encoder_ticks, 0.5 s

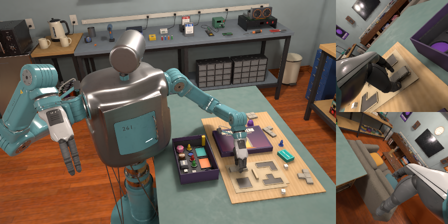R joints 114 45 -50 92 76 -115 38, 489 -287 474, 0 0 -100, 100 0 0, 96, tips 15 -12 123, 21 106 124, 4 106 125. L joints -6 44 16 118 55 -69 -10, 415 380 29, 3 -2 -100, -94 33 -4, 22, tips 15 -21 124, 15 -73 125, 6 -43 74. Torso joints 307. Base. Camera 1099 -266 958, -76 34 -56, 44 89 -6
3347,2563,1476,3094,2908,741,2486,96,15,-12,123,21,106,124,4,106,125,1982,2548,2228,3394,2677,1261,1936,22,15,-21,124,15,-73,125,6,-43,74,307,0,0,2048

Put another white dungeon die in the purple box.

3345,2564,1476,3094,2907,742,2486,96,15,-12,123,21,106,124,4,106,125,2106,2608,2199,3384,2695,1177,1993,19,15,-22,124,15,-71,125,6,-43,74,308,0,0,2048
